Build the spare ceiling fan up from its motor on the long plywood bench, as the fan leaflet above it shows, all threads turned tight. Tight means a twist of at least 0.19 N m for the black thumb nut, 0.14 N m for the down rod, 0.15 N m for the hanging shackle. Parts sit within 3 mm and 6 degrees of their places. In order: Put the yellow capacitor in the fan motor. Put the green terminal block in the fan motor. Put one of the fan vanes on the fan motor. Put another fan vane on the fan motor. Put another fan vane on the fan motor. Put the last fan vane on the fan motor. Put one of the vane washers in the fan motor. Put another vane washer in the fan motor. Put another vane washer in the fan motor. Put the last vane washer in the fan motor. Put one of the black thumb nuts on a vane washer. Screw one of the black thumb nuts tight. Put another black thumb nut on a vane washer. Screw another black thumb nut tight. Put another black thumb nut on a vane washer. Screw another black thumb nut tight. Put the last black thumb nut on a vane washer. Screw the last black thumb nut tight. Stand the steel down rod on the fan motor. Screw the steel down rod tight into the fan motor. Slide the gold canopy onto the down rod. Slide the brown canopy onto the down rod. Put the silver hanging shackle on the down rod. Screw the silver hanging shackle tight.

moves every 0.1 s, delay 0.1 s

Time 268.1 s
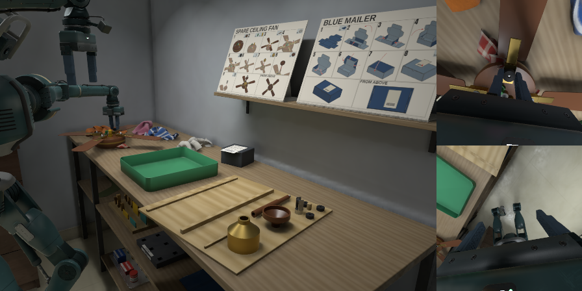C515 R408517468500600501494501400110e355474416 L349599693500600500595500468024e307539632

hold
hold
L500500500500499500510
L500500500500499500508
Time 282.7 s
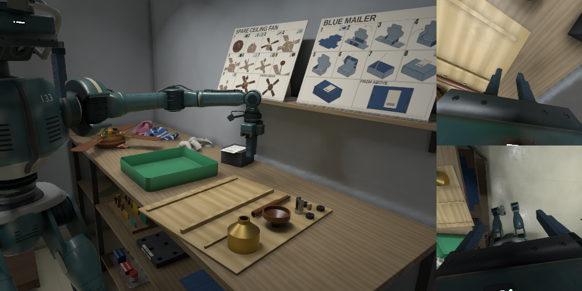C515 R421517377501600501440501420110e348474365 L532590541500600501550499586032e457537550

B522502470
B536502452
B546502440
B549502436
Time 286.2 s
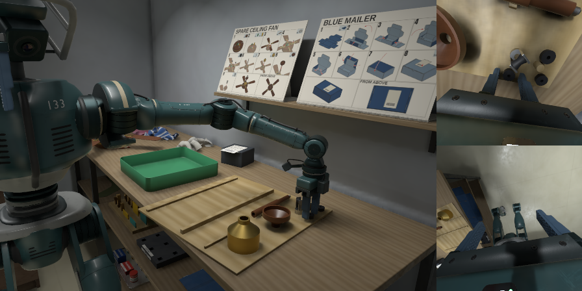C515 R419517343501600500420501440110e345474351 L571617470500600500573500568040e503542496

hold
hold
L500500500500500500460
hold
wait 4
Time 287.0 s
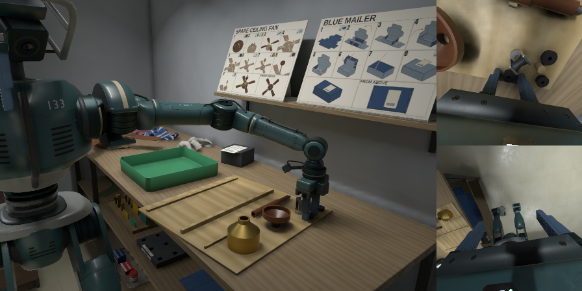C515 R419517343501600500420501440110e345474351 L571618470500600500573500568034e503542496

hold
hold
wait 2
L500483500
L500464500
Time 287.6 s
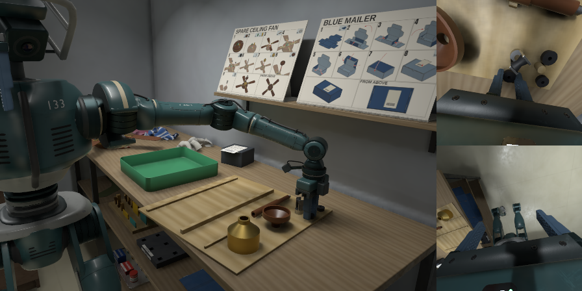C515 R419517343501600500420501440110e345474351 L571617470500600501573500568025e503542496

L500451500
L500448501
L500454501
L499464501
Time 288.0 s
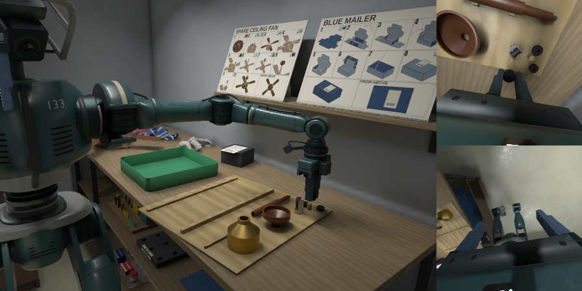C515 R419517343501600500420501440110e345474351 L571597470500600500573500568025e502538499

L499480500
L500493499
hold
hold
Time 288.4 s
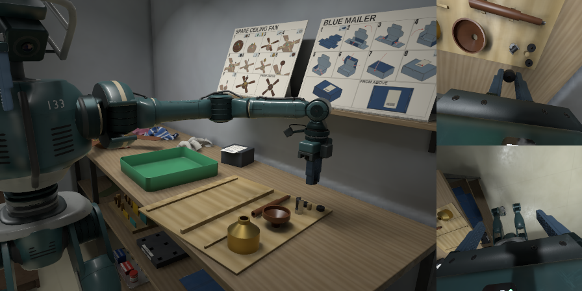C515 R419517343501600500420501440110e345474351 L571589470500600500573500568025e502537499

hold
hold
L500501501
hold
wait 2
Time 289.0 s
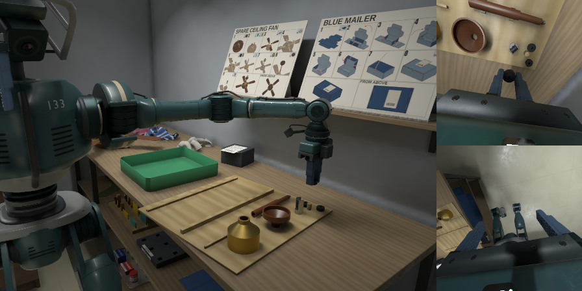C515 R419517343501600500420501440110e345474351 L571590470500600500573500568025e502537499

B497500504
B491499517
B483497534
B475495550
B468494561
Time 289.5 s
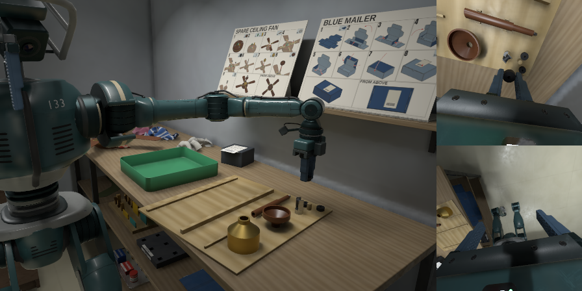C515 R422517349501600501424501435110e349474352 L565590486500600501568500573025e492537514

B465494567
B466494566
B470495559
L500500498 B476496548
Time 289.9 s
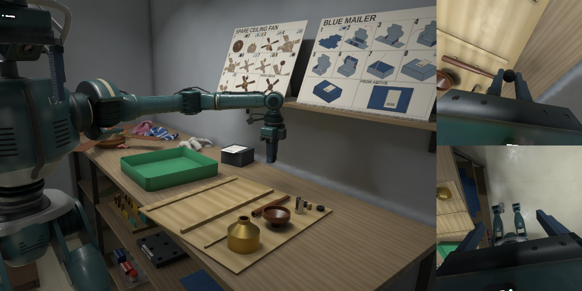C515 R427516369501600500438501422110e355474358 L542590531500600500553500585025e464537544

B484497533
B493499516
B495501511
B490503521
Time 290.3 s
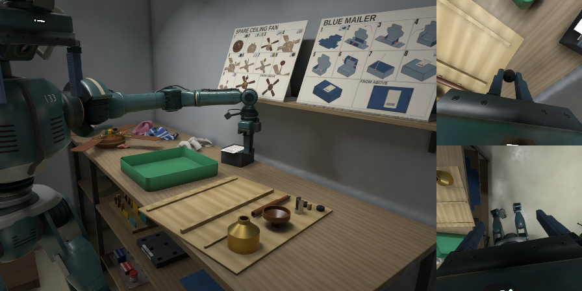C515 R429516377501600500444501417110e357474360 L529589548500600500546500589025e454537553

B481504539
B473505555
B467506564
B466506567
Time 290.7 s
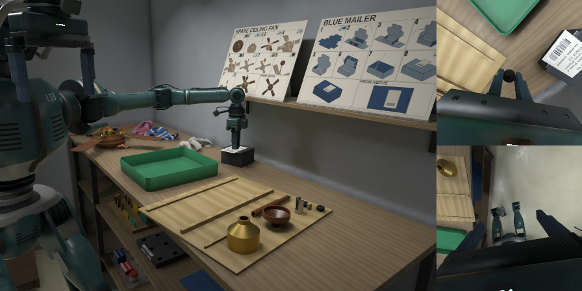C515 R432517389500600501453501412110e362474365 L514590570500600501537500593025e439537567

B468505564
B472504556
B478504544
B487503527
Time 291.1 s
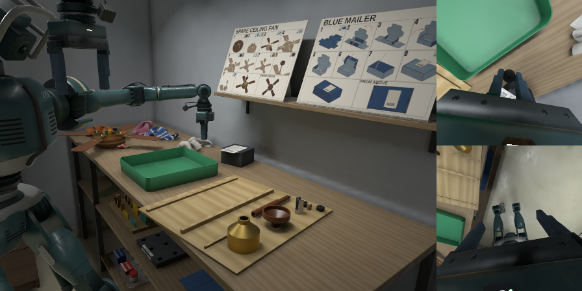C515 R432516416500600501472501404110e369474378 L476590609500600500517500599025e401537592

B495502512
B495503512
B489507527
B481511545
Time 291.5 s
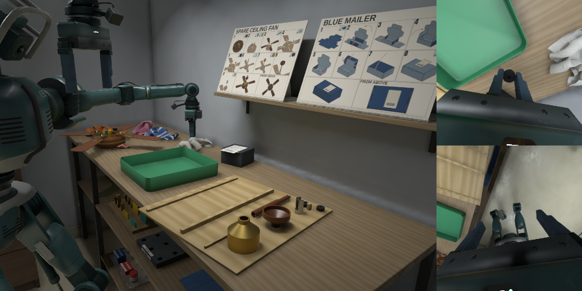C515 R432517421500600501476501403110e370474380 L468590616500600501513500599025e396537595

B474515558
B470517565
B470517567
B473515563
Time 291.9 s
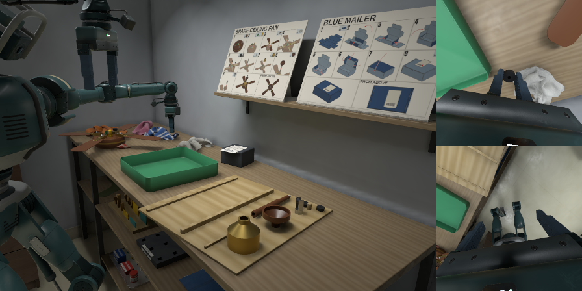C515 R429517448500600501494501400110e377474399 L429590646500600500494500600025e357537613

B477513553
B483510539
B491505521
hold
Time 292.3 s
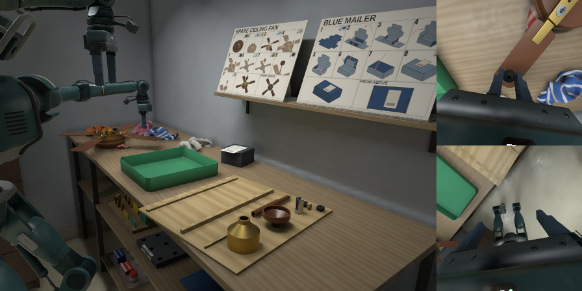C515 R424516467500600501508501400110e379474409 L397590663500600500481500598025e336537620

hold
hold
hold
hold
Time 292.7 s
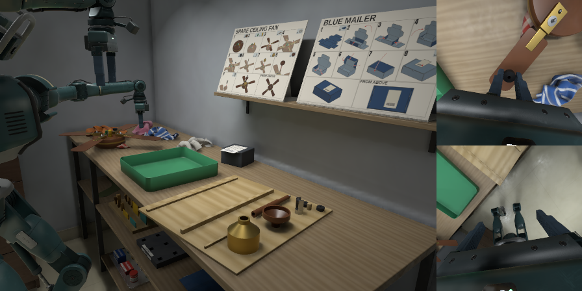C515 R424517468500600501509501400110e379474409 L395590664500600500480500598025e334537620

hold
hold
L488500503500486500500
L475499506500470500500
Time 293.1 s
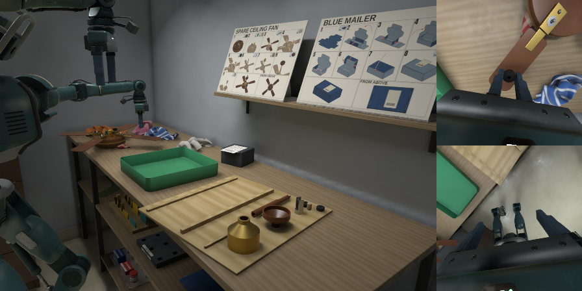C515 R424517468500600501509501400110e379474409 L393590664500600500473500596025e332537620

L464498509500457500500
L459498510499451500500
L456498511499448500500
L456498511500447500500
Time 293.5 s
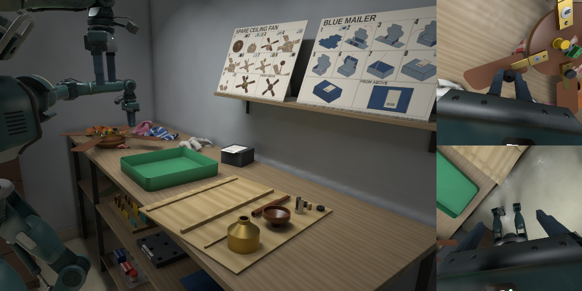C515 R424517468500600501509501400110e379474409 L376589668500600500418500557025e319536620

L456498511500447500500
L456498511500447500500e471498494
L456498511499447500500e474500493
L456498511499447500500
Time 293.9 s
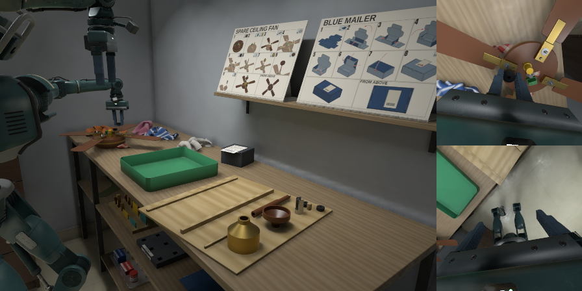C515 R424517468500600501509501400110e379474409 L358588673500600500401500483025e307534618

L456499511500447500500
L457500511500448500500
L457501511500448500500
L459502510500450500500
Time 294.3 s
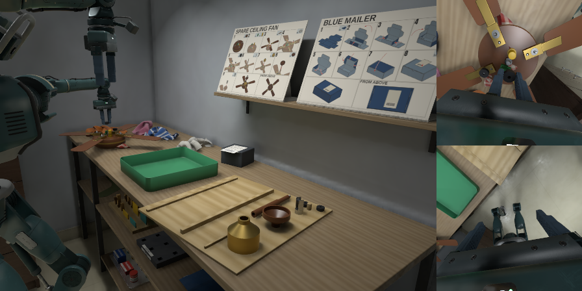C515 R424517468500600501509501400110e379474409 L339588677500600500442500419025e298533615

L467506508500460500500e488502495
L477508506500472500500
L489509503500486501500
L496508501
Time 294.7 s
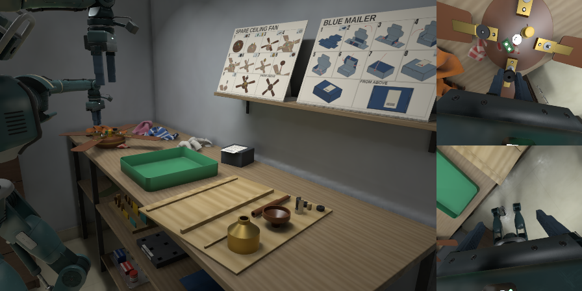C515 R424517468500600501509501400110e379474409 L329590680500600500481500402025e295533613

L500505500
L501502500500500500500
hold
hold
hold
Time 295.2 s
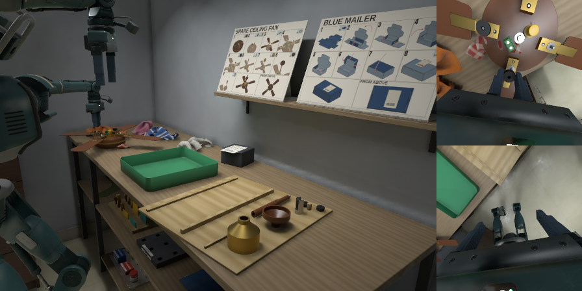C515 R424517468500600501509501400110e379474409 L329592680500600500482500402025e295534613

hold
hold
L501500500
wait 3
L499504498500498500500
L499510496500497500500
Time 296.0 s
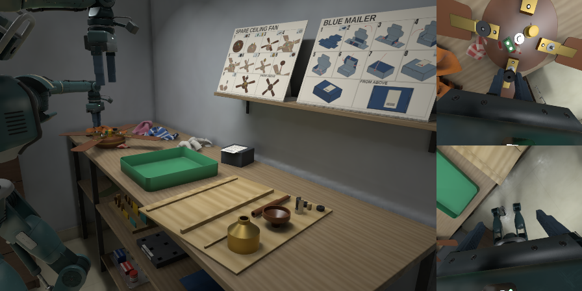C515 R424517468500600501509501400110e379474409 L329593680499600500483500401025e295534613

L499512496
L499512498500499499500
L500511500
L500509501
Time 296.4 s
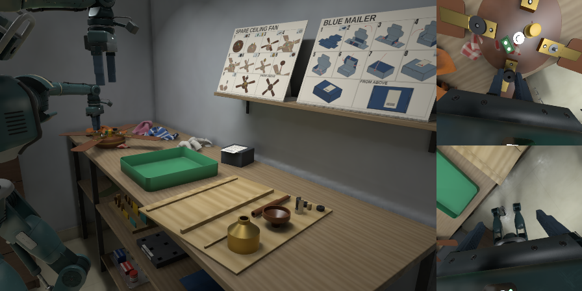C515 R424517468500600501509501400110e379474409 L328597678500600500485500401025e294534613

L501505500
L501502500
hold
hold
L501501500500524500500
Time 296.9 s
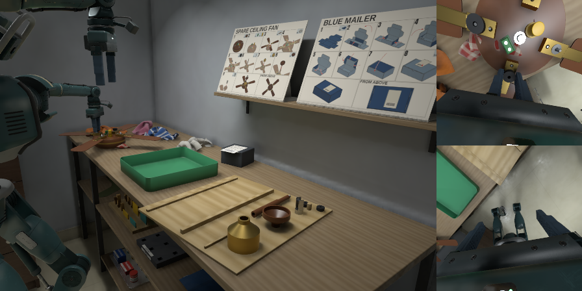C515 R424517468500600501509501400110e379474409 L328599679500600500485500401025e294535613

L501501500501548500500
L501501500501559500500
L500501500500560500500
L500501500500560500500
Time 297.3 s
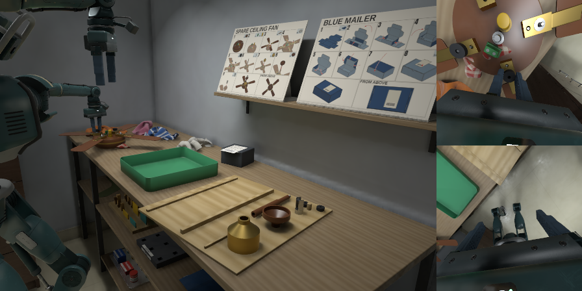C515 R424517468500600501509501400110e379474409 L328599678500600500428500431025e294535613

L500501500501560500500e497505499
L500501500500560500500
L500501500500559500500
L500501500500559500500
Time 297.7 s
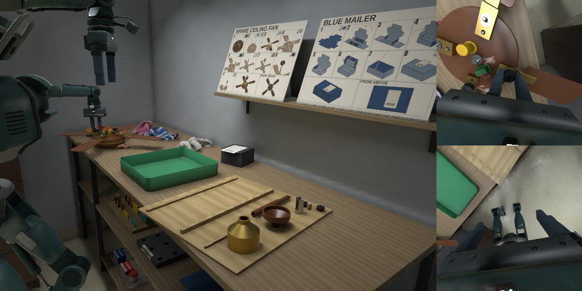C515 R424517468500600501509501400110e379474409 L328599678500600500402500521025e294536613

L500501500500559500500
L500501500500560500500
L500501500500560500500
L500501501500559500500
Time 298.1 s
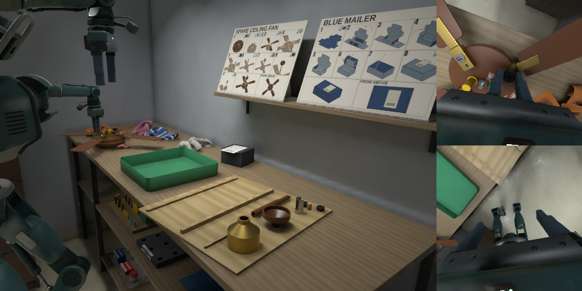C515 R424517468500600501509501400110e379474409 L328599678500600500453500588025e294536613

L500501501500559500500e500503500
L500501501501559500500
L500501501501559500500
L500501501501559500500
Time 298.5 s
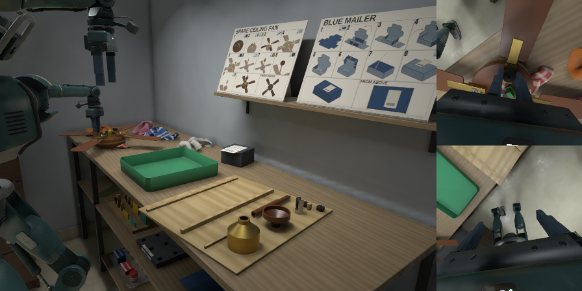C515 R424517468500600501509501400110e379474409 L328599679500600500526500596025e294537613

L500501501501559500500
L501501501501559500500
L501501501501559500500e499503500
L501501501501559499500
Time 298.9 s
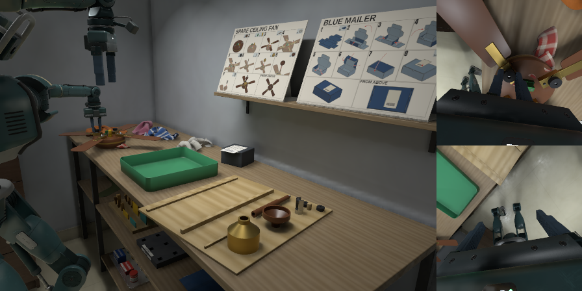C515 R424517468500600501509501400110e379474409 L328599679499600500590501543025e294537613

L501501501500555499500
L501501501500535499500
L500501501501514499500
hold
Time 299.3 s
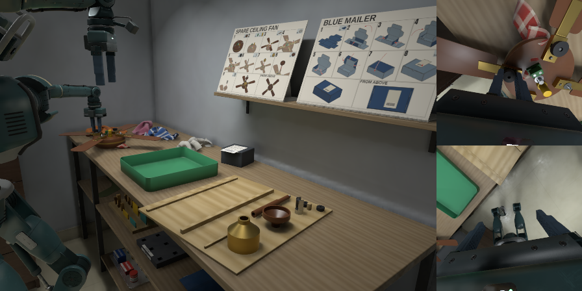C515 R424517468500600501509501400110e379474409 L328599679500600500598500480025e294537613

hold
L500501501500499500510
L501501501500499500508
hold
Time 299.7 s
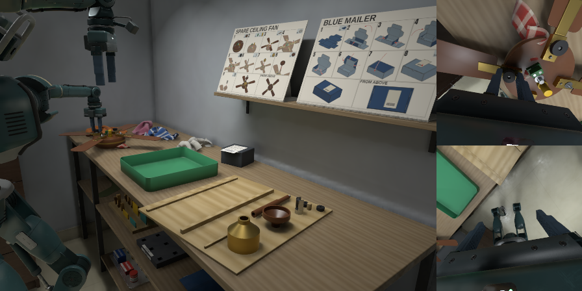C515 R424517468500600501509501400110e379474409 L328600679499600500598501480033e294537613

hold
L499499500500496499500
L499500500500475499500
L499500500500453500500
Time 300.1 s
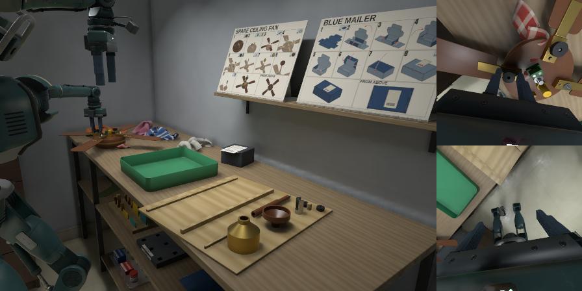C515 R424517468500600501509501400110e379474409 L328600679500600500600500495033e294537613

L500500499499442500500e499501500
L500499499499439500500
L500500499500438500500
L500500500500438500500
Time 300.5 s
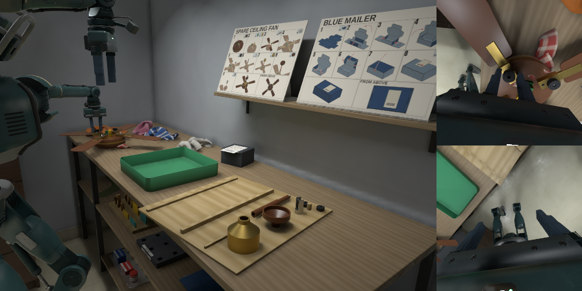C515 R424517468500600501509501400110e379474409 L328599679500600500568500573033e294537613

L500499500500439500500
L500499500499439500500e500501501
L501500499499439500500
L501500500500439500500
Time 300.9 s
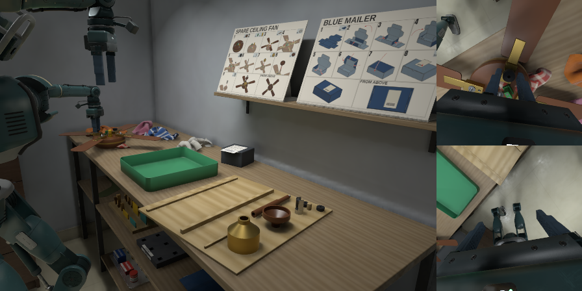C515 R424516468500600501509501400110e379474409 L328599679500600500485500599033e294537613

L500500500500439500500
L500500500500439499500
L500500500499438499500
L500500500499438500500e501502501
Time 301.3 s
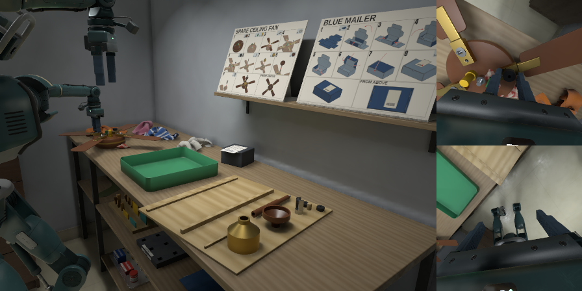C515 R424517468500600501509501400110e379474409 L328599679500600500413500550033e294536613

L500499500499439500500
L500499500500439500500
L500500500500439500500
L500500500500439500500
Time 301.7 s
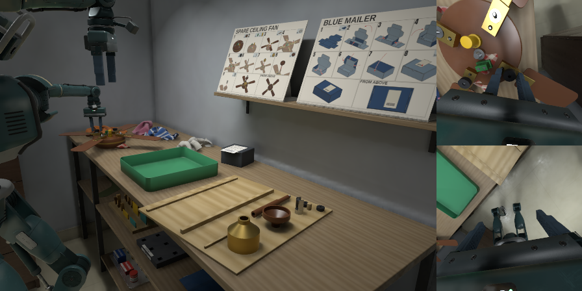C515 R424517468500600501509501400110e379474409 L328599679500600500403500474033e294536613

L500500500500439500500
L500500500500439499500
L500500500500438499500
L500499500499438500500e500500499
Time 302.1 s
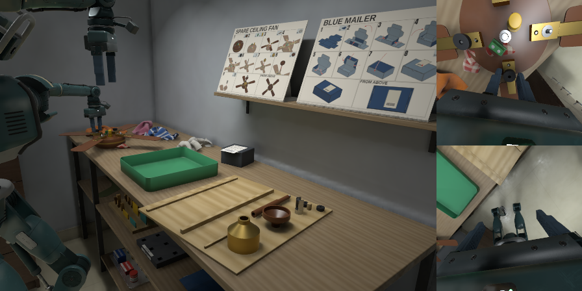C515 R424517468500600501509501400110e379474409 L328599679500600500460500408033e294535613

L501499500499439500500
L500500500500443500468
L500500500500464500500
L500500500500486500500
